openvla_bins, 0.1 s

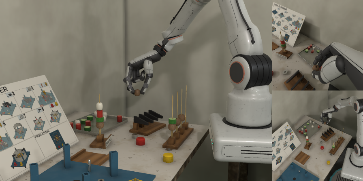R 8 -3 1684, -8 99 -11, -98 -6 20, 21, tips 21 45 177, 34 87 178, 9 88 178, -14 58 86, -31 57 78. Base. Camera 522, 0 -98 -21

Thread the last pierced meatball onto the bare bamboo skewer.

137 122 123 128 114 125 11 128 128 128 128 128 128 128 128 128 128 128 128 128 128 128 128 128 128
